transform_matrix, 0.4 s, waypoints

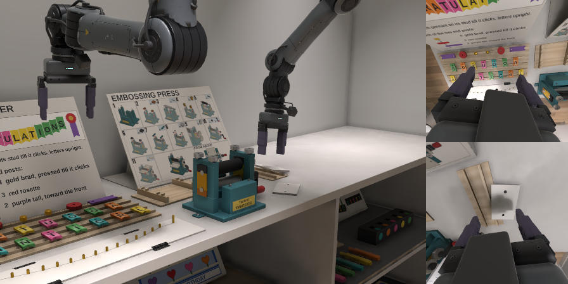R 336 -432 72, -5 14 -99, -5 -99 -14, 81. L 400 246 253, 10 0 -99, -29 -96 -3, 94. Base. Camera -635 790 413, 70 -69 -20, -70 -71 1
right matrix: 0.998 -0.046 -0.050 0.336 -0.039 -0.990 0.139 -0.432 -0.056 -0.137 -0.989 0.072; gripper: 0.081
left matrix: 0.952 -0.288 0.103 0.400 -0.290 -0.957 0.000 0.246 0.099 -0.030 -0.995 0.253; gripper: 0.094
base: 0.000 0.000 0.000

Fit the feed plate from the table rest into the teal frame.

right matrix: 0.968 -0.252 0.002 0.342 -0.250 -0.956 0.154 -0.447 -0.037 -0.150 -0.988 0.057
left matrix: 0.952 -0.288 0.103 0.399 -0.290 -0.957 0.001 0.246 0.099 -0.031 -0.995 0.253
